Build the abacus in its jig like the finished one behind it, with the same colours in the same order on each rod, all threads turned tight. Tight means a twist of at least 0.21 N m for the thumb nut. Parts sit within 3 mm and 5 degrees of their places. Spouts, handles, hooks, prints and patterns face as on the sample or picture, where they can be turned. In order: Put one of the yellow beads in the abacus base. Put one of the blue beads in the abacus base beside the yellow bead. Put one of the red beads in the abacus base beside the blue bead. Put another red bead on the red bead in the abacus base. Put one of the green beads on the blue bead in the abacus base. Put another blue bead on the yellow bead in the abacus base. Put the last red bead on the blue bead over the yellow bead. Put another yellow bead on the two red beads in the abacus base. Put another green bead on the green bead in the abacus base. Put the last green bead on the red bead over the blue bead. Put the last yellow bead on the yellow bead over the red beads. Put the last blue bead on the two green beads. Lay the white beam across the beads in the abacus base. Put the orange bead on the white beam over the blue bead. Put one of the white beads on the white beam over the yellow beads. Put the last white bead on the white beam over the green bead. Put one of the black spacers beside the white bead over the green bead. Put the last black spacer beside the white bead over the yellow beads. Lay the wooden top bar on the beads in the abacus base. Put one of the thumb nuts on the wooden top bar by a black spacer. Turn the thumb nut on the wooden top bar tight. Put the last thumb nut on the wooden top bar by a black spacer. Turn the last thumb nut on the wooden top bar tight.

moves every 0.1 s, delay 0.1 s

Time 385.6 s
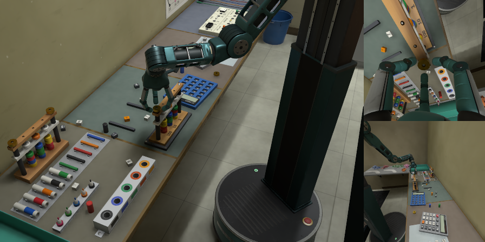C539 R478704524500600500518500402040t500472653i525514652m476514652e544647531

R525489544
R528497549
R528502550
R527504550
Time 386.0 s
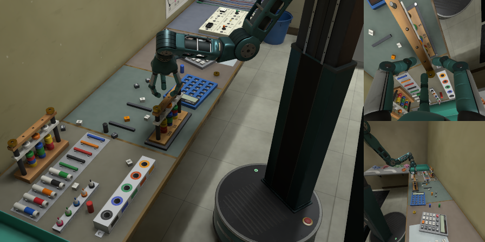C539 R488700542500600499518499402040t500472653i525514652m476514652e556655541

R526506549
R527506549
R527507549
R527508549
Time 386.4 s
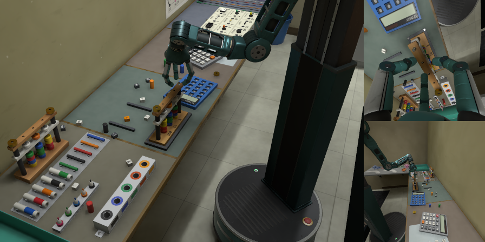C539 R498702563500600499518499402040t500472653i525514652m476514652e568659548

R526510549
R525512548501499499500
R524515548
R524517548
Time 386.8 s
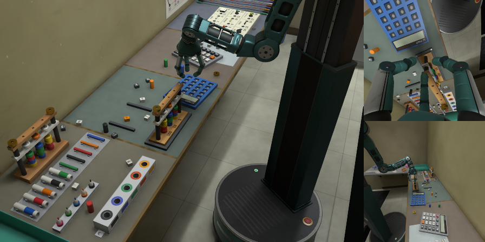C539 R509707583501600499519499402040t500472653i525514652m476514652e576661552

R525517548
R524517547
R524517547
R524518548
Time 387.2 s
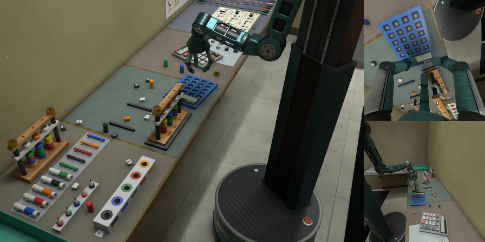C539 R519714603501600499519499402040t500472653i525514652m476514652e580662555

R524517548501499500500
R524517548
R524517548
R524518548
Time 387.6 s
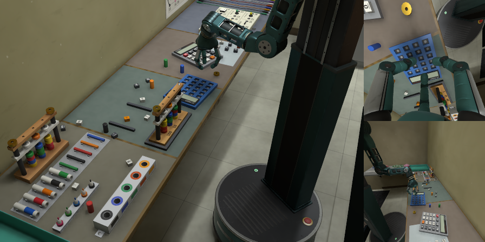C539 R528721623501600499520499402040t500472653i525514652m476514652e579661561

R524520547
R523521546
R520522539
R515523529
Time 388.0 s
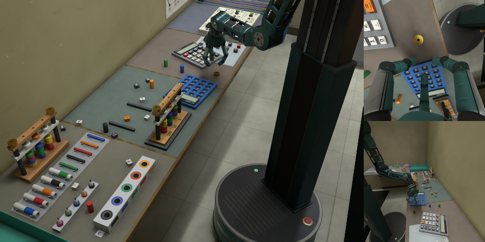C539 R538729642501600499520499402040t500472653i525514652m476514652e576658572

R508518516500499500500
R503509507
hold
hold
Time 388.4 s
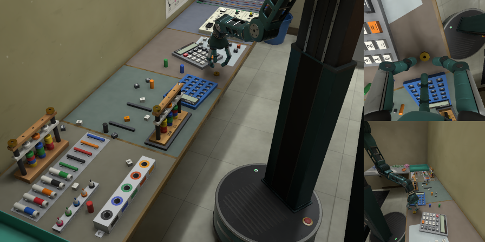C539 R541736648501600499521499402040t500472653i525514652m476514652e575656577

hold
hold
R500502499
R500510499501500501500
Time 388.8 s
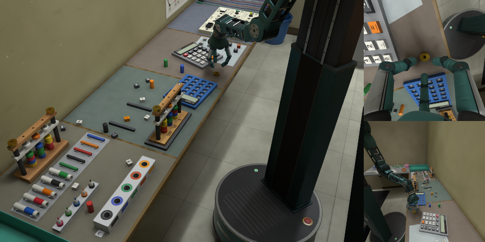C539 R541735648501600499521499402040t500472653i525514652m476514652e575656577

R500519498
R501523499
R500523500
R500521499
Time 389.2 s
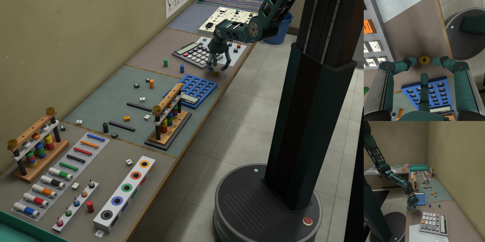C539 R541743648500600500521500402040t500472653i525514652m476514652e573655580

R500517500501499500500
R500510500
R500504500
hold
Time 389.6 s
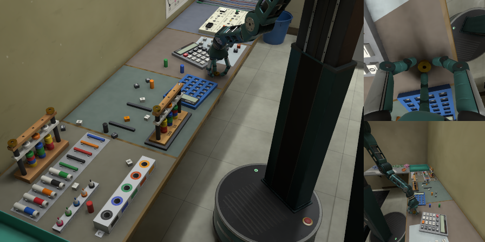C539 R541749648500600501522501402040t500472653i525514652m476514652e571653584

hold
Rt500504499i499499500m502499500
Rt500506499i494496500m504498500
Ri492495500
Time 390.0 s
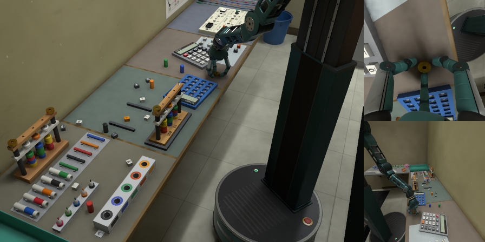C539 R541749648500600501522501402036t500475652i523513652m477513652e571653584

Rt500504500i496498500m504498500
Rt500504500i496498500m504498500
Rm504498500
Rt500501499i497498499m503499499
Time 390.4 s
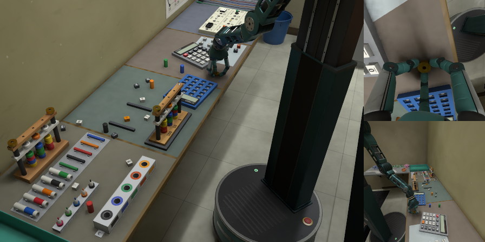C539 R541749648500600501522501402027t500479652i519511653m481511653e571653583

Rt500505498i491495496m508496496
Rt500510495i486492492m513492492
Rt500512495i485491492m514492493
Rm513492493
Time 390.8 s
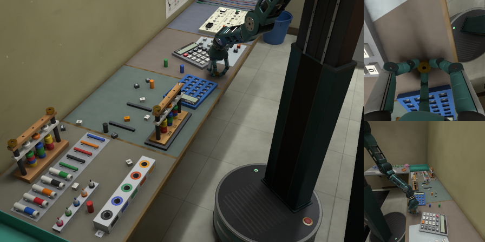C539 R541749648500600501522501402024t500479652i517510652m483510651e571653583

hold
Ri485491492
Rt500512495m514492493
hold
R500498500t500512494i484490491
R500487500i484490491
R500474499
R495462491500498500500
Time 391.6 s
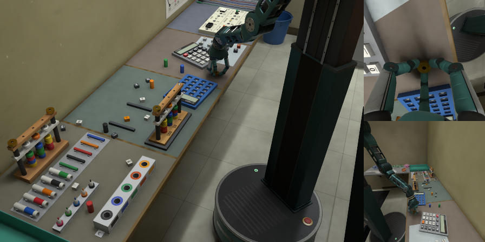C539 R541746648500600501522501402023t500480651i517510652m483510651e574655579

R489456482500495500500
R481460471500491500500
R475467464499488500500
R471474458499487500500
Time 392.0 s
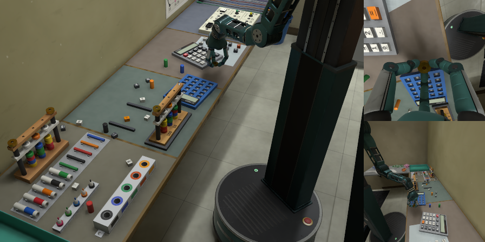C539 R536730639500600501530501405023t500480651i517510652m483510651e578660567

R470477457499487500500
R470480456499487500500
R469482456499487500500
R468483455500487500500
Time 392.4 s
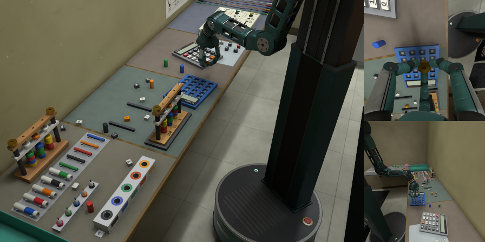C539 R524720621500600501547501412023t500480651i517510652m483510651e580661559

R468484455499487500500t500512495i485490491m514491493
R468484455499487500500i485490491m514491493
R469485455499487500500i485490491m514491493
R469484455499487500500i485490492m514491493
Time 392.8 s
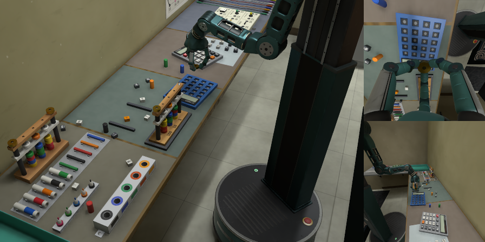C539 R511714603500600501563500422023t500480651i517510651m483510651e579662555

R469484455499487500500i485490492m513491493
R469484455499487500500i485490492m513491493
R469484455499487500500i485489492m513491493
R468484455499487500500i485489491m513491492
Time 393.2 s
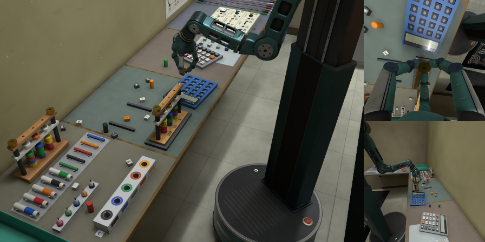C539 R499707584501600500576500435023t500480651i517510651m483510651e573661553

R469485456499487500500i485489491m513491493
R474487462499489501500i485489491m513491493
R481490471500491501500i485489491m513491493
R490494484500495500500i485489491m513491493
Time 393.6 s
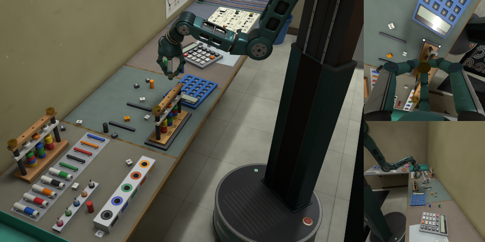C539 R487701567500600500586500449023t500480651i517510652m483510651e566659551

R496497494i485489491m513491493
Ri485489491m513491493
Ri485489491m513491493
Ri485489491m513491493
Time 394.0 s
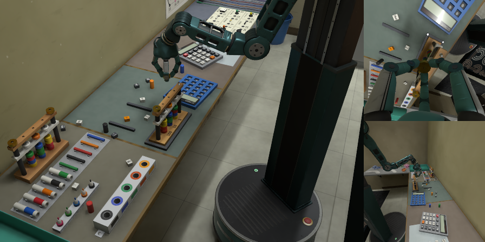C539 R485700564501600500587500452023t500480651i517510652m483510651e564658550

Ri485489491m513491493
Ri485489491m513491493 B496500501
Ri485489491m513491493 B483500504
Ri485488491m513491493 B467500508
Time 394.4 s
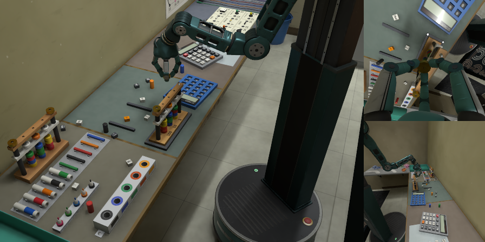C539 R486701564501600500587499452023t500480651i517510652m483510651e567658551

Ri485488491m513491493 B454500511
Ri485488491m513491493 B449499512
Ri485488491m512491493 B453499512
Ri485488491m512491493 B465500508
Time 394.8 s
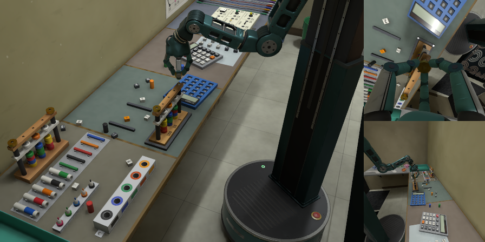C539 R502700571500600500589500454023t500480652i517510652m483510651e583658560

R496502498500500500500i485488491m512491493 B483500502
Ri486488491m512491493
Ri486488491m512491493
Ri486488491m512491493
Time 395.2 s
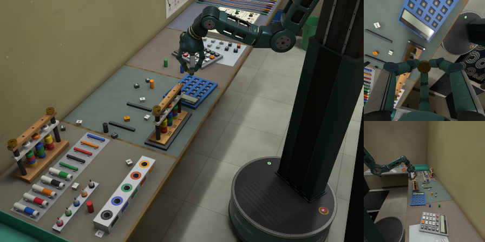C539 R508700573500600500589500455023t500480651i517510651m483510651e587659563

Ri486488491m512491493
Ri486488491m512491493
Ri486488491m512491493
Ri486488491m512491493
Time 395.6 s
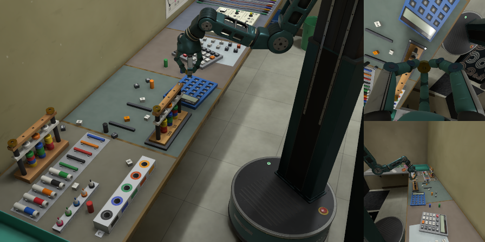C539 R508700573500600500589500455023t500480652i517510651m483510651e587659562

Ri486488491m512491493
Ri486488491m512490493
Ri486487491m512490493
Ri486487491m512490494
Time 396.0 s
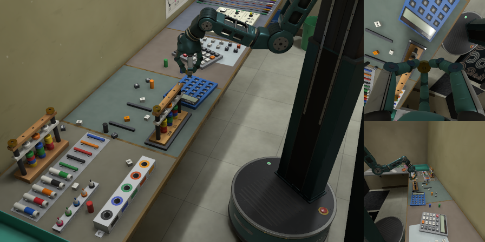C539 R507701573500600500589500455023t500480652i517510651m483510651e587659562

Rt500513494i486487491m512490494
Ri486487491m512490494
Ri486487491m512490493
Ri486487491m512490493
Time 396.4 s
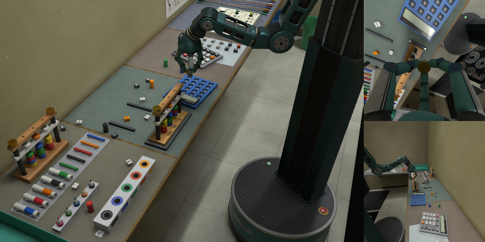C539 R507700573500600500589500455023t500480651i517510651m483510652e587659562

Ri486487491m512490493
Ri486487491m512490493
Ri486487491m512490493
Ri486487491m512490493
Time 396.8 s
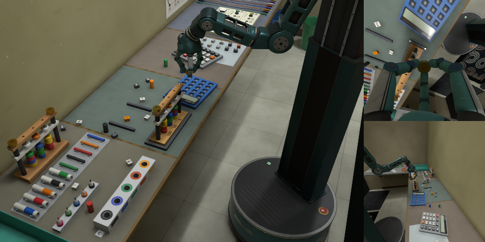C539 R507700573500600500589500455023t500480651i517510651m483510652e587659562

R495499497500497500500i486487491m512490493
R489498494500493500500i486487491m512490493
R482498490500488500500i486487491m512490493
R478500488500485500500i486487491m512490493
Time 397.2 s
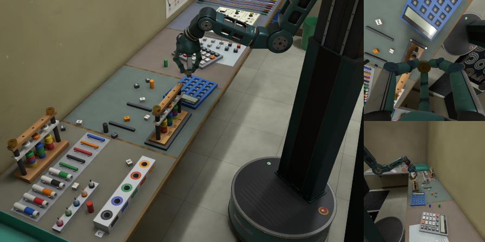C539 R505700571500600500592500461023t500480651i517510651m483510652e584657562

R481505489500487500500i486487491m512490493
R486510492500491501500i486487491m512490493
R493509496500495501500i486487491m512490493
Ri486487491m512490493
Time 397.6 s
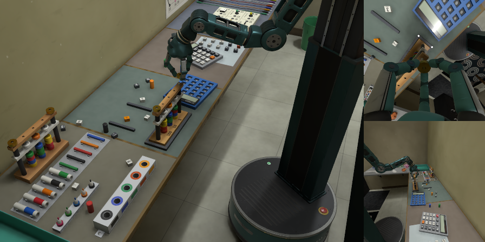C539 R497703567500600500597500477023t500480651i517510651m483510652e580656562

Ri486487491m512490493
Ri487487491m512490493
Ri487487491m512490493
Ri487487491m512490493
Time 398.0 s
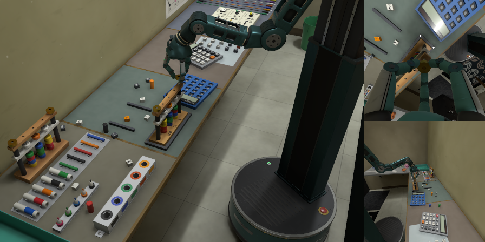C539 R497703567500600500597500477023t500480651i517510651m483510652e580656562

Ri487487491m512490493
R500500500i487487491m511490493
Ri487487491m511490493
Ri487487491m511490493
R500500500i487487492m511490494
R500502500499500501500i487487492m511490494
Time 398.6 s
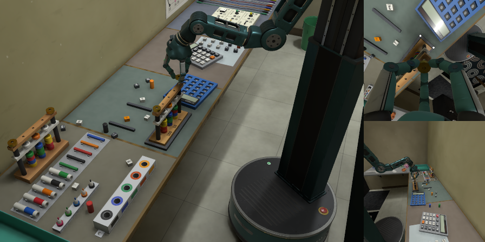C539 R497703567500600500597500477023t500480651i517510651m483510651e580656562

R500504501i487487492m511490494
R501506501499500502500i487487491m511490493
R501506501499500502500i487487491m511490493
R501506500i487487491m511490493
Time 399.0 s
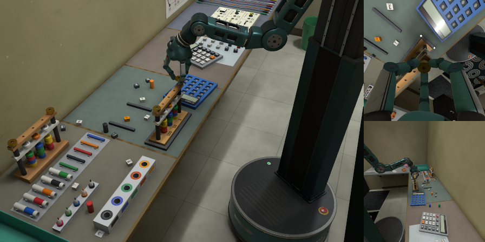C539 R497705568498600499597502477023t500480651i517510651m483510651e581657562

R500505500i487487492m511490494
R500504500i487487492m511490494
Ri487487492m511490494
Ri487487492m511490494
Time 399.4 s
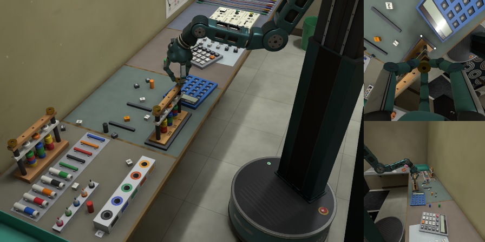C539 R497707568497600498597502477023t500480651i517510651m482510651e582657562

Ri487487492m511490494
R500500500i487487492m511490494
R500501500500502500500i487486492m511490494
R500502500500504500500t500514493i487486491m511490493
R500502500500510500500i487486491m511490494
R500501500500515500500i487486491m511490494
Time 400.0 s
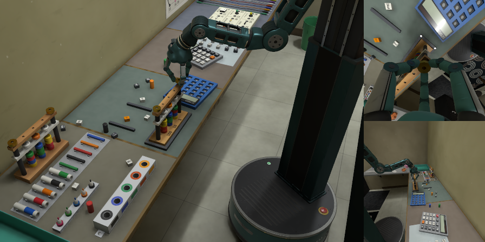C539 R497708568497600498596502473023t500480651i517510651m482510651e582657562

R500500500500518500500t500513494i487486491m511489494
R500500500500519500500i487486491m511489494
R500500500500520500500i487486491m511489494
R500499500501520500500i487486491m511489494
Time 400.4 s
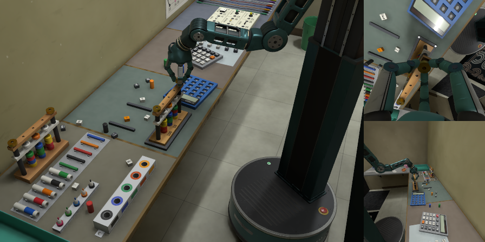C539 R497708567497600499586502450023t500480651i517510651m482510652e580656560

R500499500501520500500i487487491m511489493
R500499500500520500500i487487491m511489493
R500498500500520500500i487487491m511489493
R500499500500520500500i487487492m511489494
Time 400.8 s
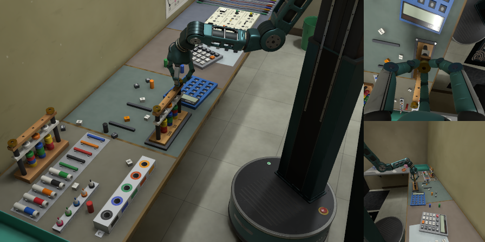C539 R497708567497600500569502427023t500480651i517510651m482510652e577654559

R500499500500520500500i487487491m511489493
R501498500500520500500i487486491m511489493
R501499500500519500500i487486491m511489493
R500499500501519500500i487487491m511489493
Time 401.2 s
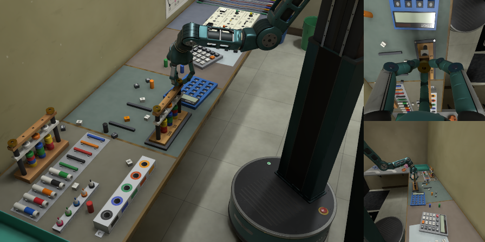C539 R497708567497600501545502411023t500480651i517510651m482510652e572652557

R500498500500520500500i487487491m511489493
R500498500500520500500i487487492m511489494
R500499500500520500500i487486491m511489493
R501499500500520500500i487486491m511489493
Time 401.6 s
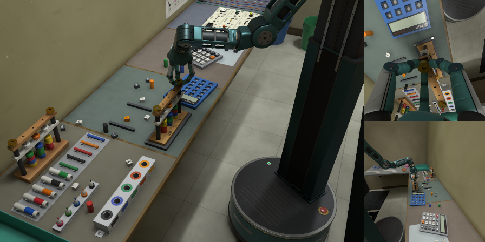C539 R497708567497600502519502402023t500480651i517510651m482510652e567649556

R501499500500520500500i487486491m511489493
R500498500500519500500i487486491m511489493
R500498500500519500500i487486491m511489493
R500499500500520500500i487486491m511489493
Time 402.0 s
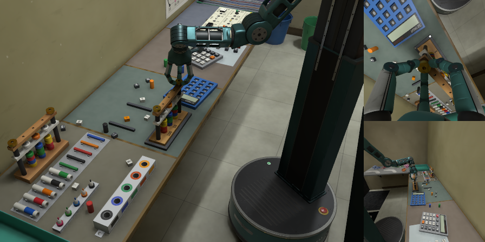C539 R497708567498600503491502400023t500480651i517510651m482510652e562645556

R500498500500520500500i487486491m511489493
R501498500500520500500i487486491m511489493
R501499500500518500500i487486491m511489493
R500498500500515499500i488486491m511489493
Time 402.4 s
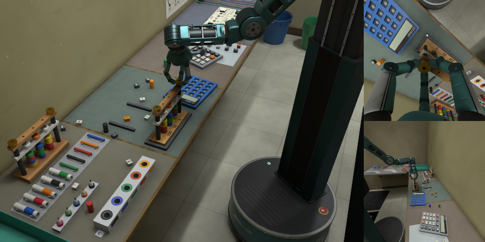C539 R497708567498600503463502407023t500480651i517510651m482510652e556640556

R500498500500510499500i488486492m511489494
Ri488486492m511489494
Ri487486491m511489493
Ri487486491m511489493
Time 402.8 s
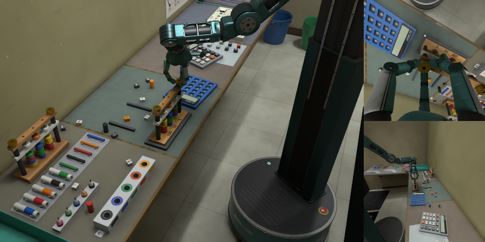C539 R497708567499600503453503412023t500480651i517510651m482510652e554638556

R501499500t500512494i488490493m510491494
Rt500505498i495495498m504496498
Rt500499500i501500500m499500500
Rt500499500
Rt500499500i501501500m499501500
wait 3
R500499500
R500496500
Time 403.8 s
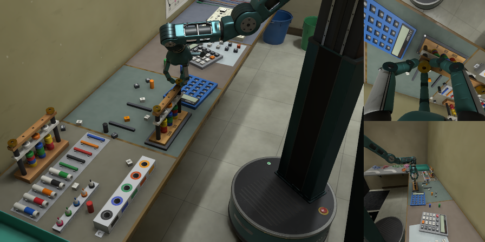C539 R497708567499600503453503412028t500478652i519511652m480512652e554638556

R500493500
R500491500498500500500
R500490501496500500500
R500493501t500499500i501501500m499500500
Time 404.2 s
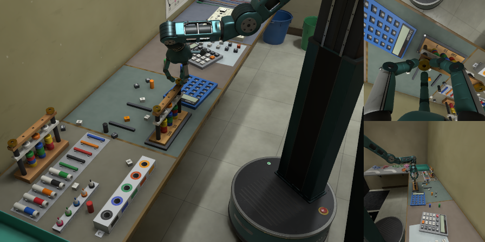C539 R497705567499600502453501412028t500478652i519511652m480511652e554639557

Ri502501500
Rt500498500
hold
R500500500500499500500t500500501i500500501m501499500
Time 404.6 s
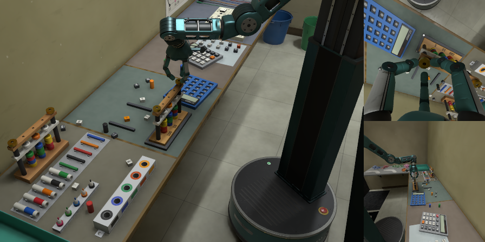C539 R497704567499600500453500412031t500476652i520512652m480512652e555639557

R500499500500493500500t500506500i494497500m506497500
R500500500500485500500t500511500i491495500m509495500
R500500500499471500500t500502499i496498499m503498499
R500500500500458500500t500500501i499500500m501500500
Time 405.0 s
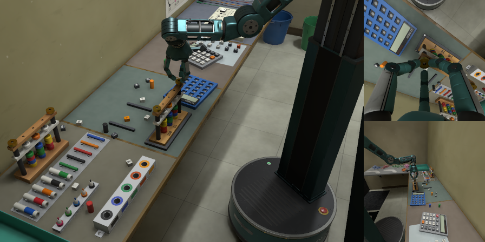C539 R497704567500600499473499404016t500484652i514508652m486508652e558642557

R501500500500450500500t500503500i497498500m503498500
R501500500500448500500t500505499i495497498m505497498
R501500500500448500500t500501500i499500500m501500500
R500500500500449500500t500501500i499500500m501500500
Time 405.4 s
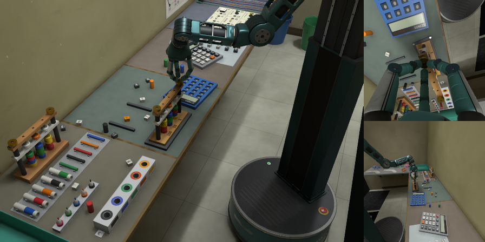C539 R497704567501600499543499410011t500486652i512507651m488507651e570651558

R500500501500449500500t500504499i495497498m505497498
R500500501500449501500t500500501i501500501m499500501
R500501501500458501500t500501500i499499500m501499500
R500503500500471501500t500505498i494496497m506496497
